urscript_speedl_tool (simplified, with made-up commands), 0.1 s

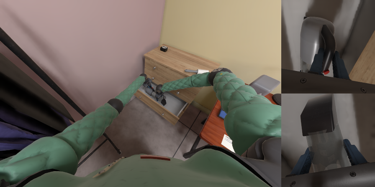R 229 930 685, 13 99 11, -72 17 -68, 66. L 116 852 806, 43 88 18, 66 -44 61, 20. Camera 1243, 0 77 63, 100 0 0

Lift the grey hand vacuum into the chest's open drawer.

right: speedl(in_tool([-0.002, 0.006, 0.040, 0.00, 0.00, 0.00]), a=5)
right: rq_move(115)
left: speedl(in_tool([0.006, -0.017, 0.029, 0.00, 0.00, 0.00]), a=5)
left: rq_move(231)
